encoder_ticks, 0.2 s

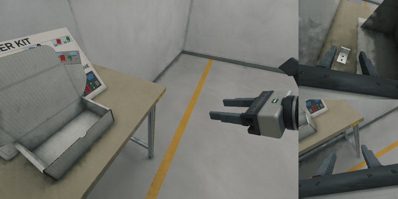R joints 28 66 -22 141 -107 57 10, 389 -138 148, 53 63 -57, 77 -64 0, 63. L joints -8 63 40 62 -76 75 -66, 409 641 77, 80 -29 -53, -34 -94 1, 56. Torso joints 365. Base. Head 10 42. Camera 122 14 394, 73 13 -67, 17 -98 0
2370,2799,1799,3650,834,2699,2167,63,1955,2768,2501,2750,1183,2897,1300,56,365,0,0,2048,2162,2526

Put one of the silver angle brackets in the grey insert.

2369,2799,1800,3650,835,2698,2167,63,2082,2783,2370,2698,1182,2886,1286,56,365,0,0,2048,2161,2526
